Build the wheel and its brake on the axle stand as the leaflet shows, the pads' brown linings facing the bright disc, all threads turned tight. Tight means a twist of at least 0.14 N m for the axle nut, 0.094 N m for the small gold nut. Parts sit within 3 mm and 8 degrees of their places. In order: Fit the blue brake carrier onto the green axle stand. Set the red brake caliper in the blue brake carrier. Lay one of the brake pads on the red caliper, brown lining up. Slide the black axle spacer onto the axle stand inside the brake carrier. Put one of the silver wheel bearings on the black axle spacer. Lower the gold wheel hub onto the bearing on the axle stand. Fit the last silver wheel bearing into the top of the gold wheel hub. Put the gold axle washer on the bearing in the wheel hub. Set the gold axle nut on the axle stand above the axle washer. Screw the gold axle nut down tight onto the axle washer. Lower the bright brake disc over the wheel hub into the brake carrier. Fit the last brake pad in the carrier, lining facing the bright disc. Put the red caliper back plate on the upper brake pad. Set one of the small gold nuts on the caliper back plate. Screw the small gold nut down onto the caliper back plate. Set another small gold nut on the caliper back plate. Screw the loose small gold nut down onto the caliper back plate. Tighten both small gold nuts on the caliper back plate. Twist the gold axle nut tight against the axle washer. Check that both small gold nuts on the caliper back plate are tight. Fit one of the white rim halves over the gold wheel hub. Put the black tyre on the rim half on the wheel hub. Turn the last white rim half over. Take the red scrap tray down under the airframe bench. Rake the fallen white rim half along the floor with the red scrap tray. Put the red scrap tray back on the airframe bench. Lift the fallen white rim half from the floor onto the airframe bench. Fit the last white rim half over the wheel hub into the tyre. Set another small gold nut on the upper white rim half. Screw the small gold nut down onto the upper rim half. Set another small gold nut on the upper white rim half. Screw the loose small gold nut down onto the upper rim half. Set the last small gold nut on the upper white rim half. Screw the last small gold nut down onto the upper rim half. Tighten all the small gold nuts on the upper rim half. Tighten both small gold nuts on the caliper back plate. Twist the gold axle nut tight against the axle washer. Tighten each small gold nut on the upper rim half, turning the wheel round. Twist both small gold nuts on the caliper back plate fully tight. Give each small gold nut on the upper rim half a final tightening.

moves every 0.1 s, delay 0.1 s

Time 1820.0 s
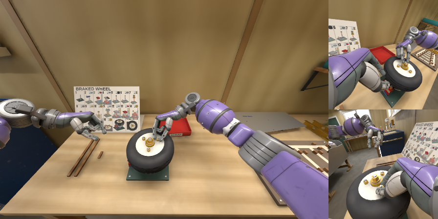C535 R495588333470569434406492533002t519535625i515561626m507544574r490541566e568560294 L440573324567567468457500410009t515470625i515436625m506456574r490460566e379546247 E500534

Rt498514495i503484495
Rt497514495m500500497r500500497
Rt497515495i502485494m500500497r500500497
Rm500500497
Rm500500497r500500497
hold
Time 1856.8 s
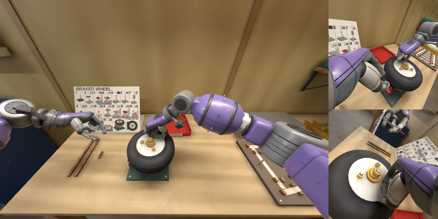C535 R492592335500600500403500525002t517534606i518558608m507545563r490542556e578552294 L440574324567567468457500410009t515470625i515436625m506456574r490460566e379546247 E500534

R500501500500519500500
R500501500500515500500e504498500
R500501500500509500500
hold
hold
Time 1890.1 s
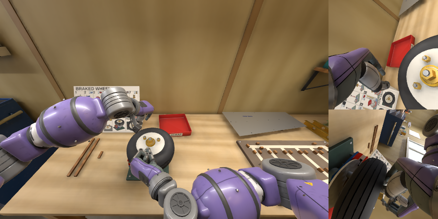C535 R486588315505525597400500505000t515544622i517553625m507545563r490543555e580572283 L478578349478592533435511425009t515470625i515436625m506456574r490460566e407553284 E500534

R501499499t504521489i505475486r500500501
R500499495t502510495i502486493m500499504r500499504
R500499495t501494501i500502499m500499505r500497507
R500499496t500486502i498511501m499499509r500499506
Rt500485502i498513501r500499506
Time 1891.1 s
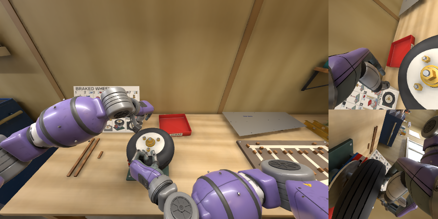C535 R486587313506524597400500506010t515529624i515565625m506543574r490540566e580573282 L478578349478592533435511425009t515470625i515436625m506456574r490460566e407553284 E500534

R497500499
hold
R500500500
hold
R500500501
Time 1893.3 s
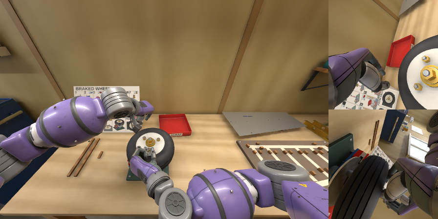C535 R486588317510524597401500511003t515533624i516559626m506543575r490540566e578574282 L478578349478592533435511425009t515470625i515436625m506456574r490460566e407553284 E500534

Rt500506498i501492497m500500498r500500498
Rt501508497i502489496m500500497r500500497
Rt500504499i501493498m500500497r500500497
Rm500500497r500500497
Rm500500497r500500497
Ri501494498m500500497r500500497
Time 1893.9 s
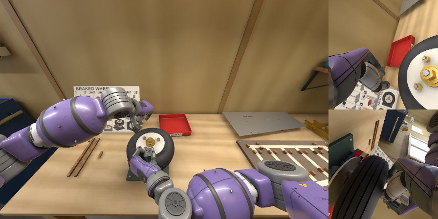C535 R486588317510524597401500511002t515534624i516558625m506544571r490540562e578574282 L478578349478592533435511425009t515470625i515436625m506456574r490460566e407553284 E500534

hold
Rt501505499m500500497r500501498
hold
hold
Rm500500498r500501499
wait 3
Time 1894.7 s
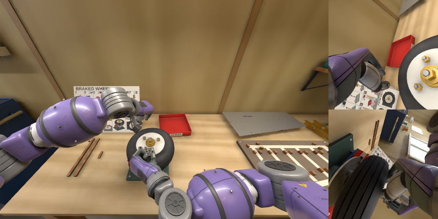C535 R486588317510524597401500511002t515534624i516558625m507544565r490542558e578574282 L478578349478592533435511425009t515470625i515436625m506456574r490460566e407553284 E500534

R500500500500501500500t501508497i502491497
R500500500500503500500t501509497i502490497m500501499r500501499
R499500500500506500500t501509497i502489496m500501498r500501498
R498500500500508500500e484506502
R498500500500510500500
R498500500500511500500
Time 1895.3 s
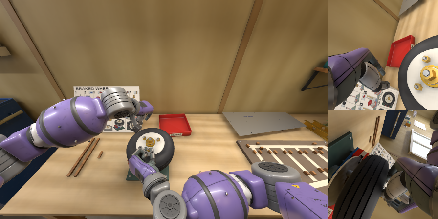C535 R485588317517524596402500518002t515534624i517558625m507545564r490543556e573576282 L478578349478592533435511425009t515470625i515436625m506456574r490460566e407553284 E500534

R498500500500510500500
R499500500500509500500t500511497i501489497
R499500500500507500500t501510497i501490497m500500499
R500500500500505500500
hold
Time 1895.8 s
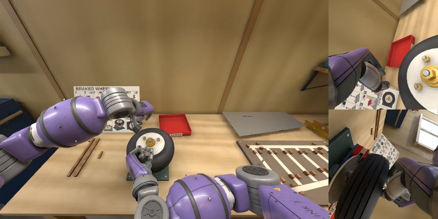C535 R485588317533524591406500534002t515534624i516557625m507545563r490543556e564581282 L478578349478592533435511425009t515470625i515436625m506456574r490460566e407553284 E500534

hold
R500500500500502500500t501514496i502486495
R499500500500504500500t501514495
R499500501500506500500t501513496i502487495
R499500501500508500500
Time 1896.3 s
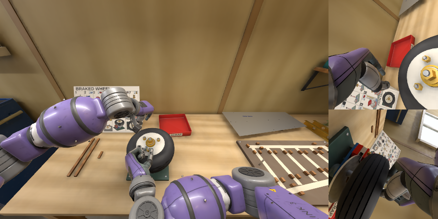C535 R485588317537524590408500538002t515534624i516557625m507545562r490543556e561582282 L478578349478592533435511425009t515470625i515436625m506456574r490460566e407553284 E500534

R499500501500509500500
R499500501500509500500
R499500500500507500500e486509493
R500500500500505500500
R501500500500503500500
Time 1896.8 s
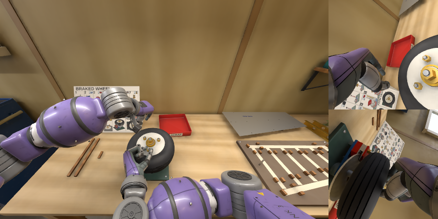C535 R485588317549524584414500551002t515534624i516557625m507545562r490543556e554585280 L478578349478592533435511425009t515470625i515436625m506456574r490460566e407553284 E500534

Rt502515495i502486495e498503497
Rt502518494i503483494
R500500500t503520492i504481492
Rt503524490i504476489
R500501500500501500500t503526488i503473487
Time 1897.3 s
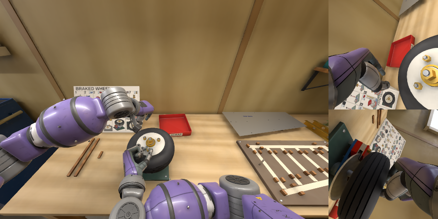C535 R485588317551524582415499553001t515535624i518557626m507545562r490543556e552587278 L478577349478592533435511425009t515470625i515436625m506456574r490460566e407553284 E500534

R500503501499503500500t502524489i501475487e495507493
R499501501499506500500t504524489e490509490
R499500501500508500500e486509490
R499500501500508500500t504525489
R500501501500508499500e485507491
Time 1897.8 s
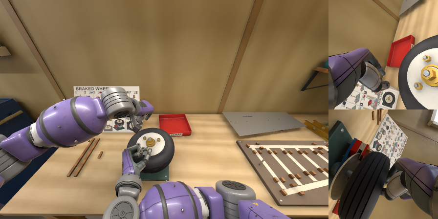C535 R485588317557524578419499559000t515538623i517553624m507545562r490543556e548589275 L478578349478592533435511425009t515470625i515436625m506456574r490460566e407553284 E500534

R500500501500507500500
R500500500500505500500t503524490i504477489e491506490
Rt504526489i505475487e495504493
hold
Rt504527488i505474486
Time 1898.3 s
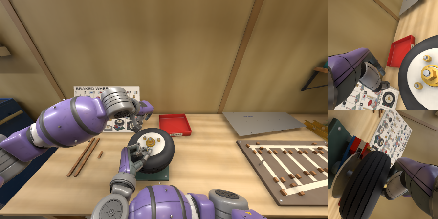C535 R485588317565524572426500567000t515537624i517553625m507545562r490543556e543592271 L478578349478592533435511425009t515470625i515436625m506456574r490460566e407553284 E500534

Rt503524490i505477489
Rt503527487i505473486
R500500500500502500500
R500500501500504500500t502521492i504479490e492504494
R500500501500506500500t501512496i502487495r500501499
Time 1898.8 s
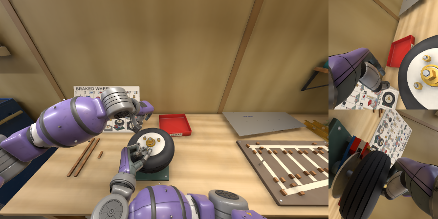C535 R485588317565524572426499567000t515537624i517554625m507545562r490543556e543592271 L478578349478592533435511425009t515470625i515436625m506456574r490460566e407553284 E500534

R500500501500507500500t502515495i502485494
R500500501500507500500t503518493i503482492
R500500500500505500500t502516494i503483493
R500500500500503500500t502514495i503486494
Rt502517494i503483493
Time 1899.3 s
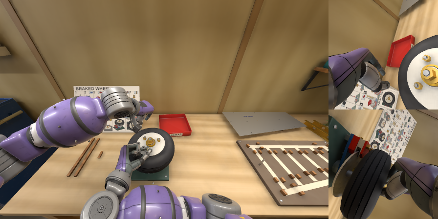C535 R485588317572524565434499575000t514536624i516554625m507545562r490544555e537593269 L478578349478592533435511425009t515470625i515436625m506456574r490460566e407553284 E500534

Rt502515495i502485494
Rt502513496i502487495
Rt501511497i502489496
Rt501504499i501496499
Rt500501500i500500499
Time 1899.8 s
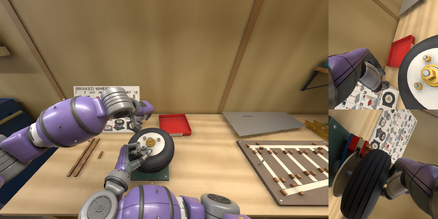C535 R485588317573524564434499575000t514535624i516554626m507545562r490544555e537593269 L478578349478592533435511425009t515470625i515436625m506456574r490460566e407553284 E500534

Rt500498500i500501500
Ri499501500
Rt500498500i499502500
Rt500495499i499506499m500500502r500499502
Rt501493499i499509499r500498506
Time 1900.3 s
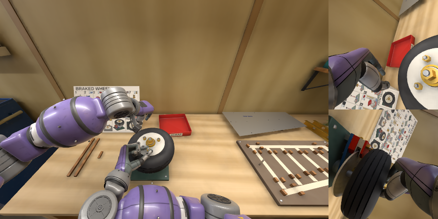C535 R485588317573524564434499575004t514533625i516558626m507545562r490544555e537593269 L478578349478592533435511425009t515470625i515436625m506456574r490460566e407553284 E500534

Rt501495500m500499507r500497507
Rt501500500m500499504r500498507
Rm500499508r500499505
Ri500502501
hold
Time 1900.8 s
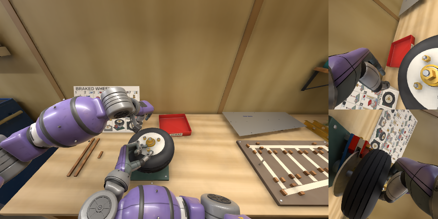C535 R485588317573524564434499575010t515529624i515565625m507543571r490540565e537593269 L478578349478592533435511425009t515470625i515436625m506456574r490460566e407553284 E500534

Rr500500501
Rm499500501
Ri499501501
hold
R501500499500496500500
R501499497500490500500i499501500
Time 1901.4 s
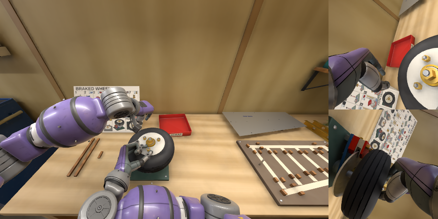C535 R485588317573524564434499575009t515529624i515565626m506543574r490540566e536593269 L478578349478592533435511425009t515470625i515436625m506456574r490460566e407553284 E500534

R503499496500481500500e531509493
R505500497500473499500i500499500e548507493
R507500497500465499500e567497501
R507499498501461500500e580482509
R508500498500459500500i500499499e585469510
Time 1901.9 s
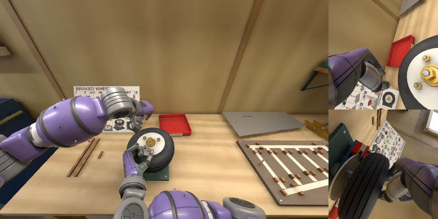C535 R485588317544524587411500545010t515530624i515565626m506543574r490540566e556595268 L478577349478592533435511425009t515470625i515436625m506456574r490460566e407553284 E500534

R508500499500459500500e583456508
R508500499500462500500e572451505
R507500501499468500500
R505501502499477500500
R504500502499485500500
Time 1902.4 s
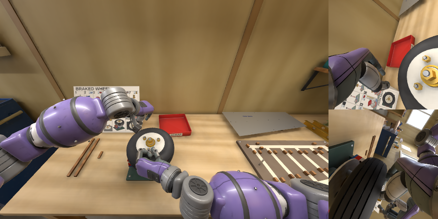C535 R486588316480524595402500479009t515530624i515564625m506543574r490540566e593575271 L478578349478592533435511425009t515470625i515436625m506456574r490460566e407553284 E500534

R502500501500492500500
hold
hold
hold
R499501502t500503500i501496500
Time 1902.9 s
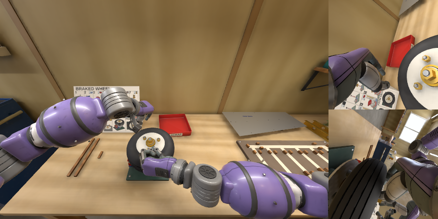C535 R487588316467524591406500466009t515530624i515564625m506543574r490540566e599569271 L478578349478592533435511425009t515470625i515436625m506456574r490460566e407553284 E500534

R498501502
R498500502t500503500i500496500
R499500502t500503500i500496500
Ri500496500
Rt500503500i500501500
